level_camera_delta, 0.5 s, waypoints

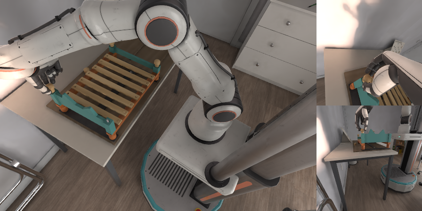R -406 629 476, 1 100 0, -24 0 97, 34, tips 21 38 177, 34 94 178, 9 94 178, -14 58 88, -31 57 78. Base. Camera 1617, 7 84 54, 100 -8 0

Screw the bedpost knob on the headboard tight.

R501500499499425502477t500507499i500492499m500494500r500500505l501498506 B500500500
